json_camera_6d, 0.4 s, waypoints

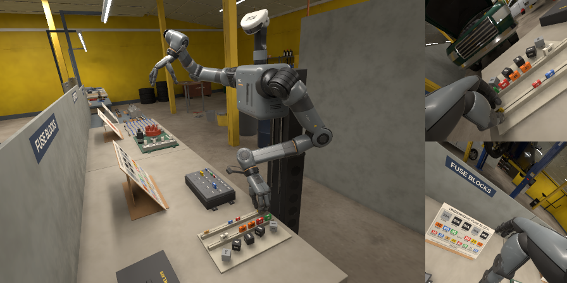R -246 -301 1128, 6 94 33, -96 15 -24, 96, tips 17 -13 122, 29 106 123, 6 107 125, -18 107 121. L 193 277 924, 10 96 25, -44 -18 88, 16, tips 17 -31 124, 25 -63 125, 6 -63 125, -13 -40 66. Base. Camera 626, -6 -94 -33
{"right": {"position": [-0.246, -0.301, 1.128], "rotation": [0.278, 0.305, -0.911, -0.959, 0.151, -0.241], "gripper": 0.096, "thumb": [0.017, -0.013, 0.122], "index": [0.029, 0.106, 0.123], "middle": [0.006, 0.107, 0.125], "ring": [-0.018, 0.107, 0.121]}, "left": {"position": [0.193, 0.277, 0.924], "rotation": [-0.890, 0.199, -0.410, -0.445, -0.183, 0.877], "gripper": 0.016, "thumb": [0.017, -0.031, 0.124], "index": [0.025, -0.063, 0.125], "middle": [0.006, -0.063, 0.125], "ring": [-0.013, -0.040, 0.066]}, "base": [0.000, 0.000, 0.000]}

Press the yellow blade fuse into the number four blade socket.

{"right": {"position": [-0.246, -0.301, 1.129], "rotation": [0.278, 0.306, -0.911, -0.959, 0.151, -0.241], "gripper": 0.096, "thumb": [0.017, -0.013, 0.122], "index": [0.029, 0.106, 0.124], "middle": [0.006, 0.107, 0.125], "ring": [-0.018, 0.107, 0.121]}, "left": {"position": [0.193, 0.279, 0.925], "rotation": [-0.890, 0.199, -0.410, -0.445, -0.183, 0.877], "gripper": 0.004, "thumb": [0.017, -0.037, 0.124], "index": [0.024, -0.058, 0.125], "middle": [0.006, -0.058, 0.125], "ring": [-0.013, -0.040, 0.067]}, "base": [0.000, 0.000, 0.000]}
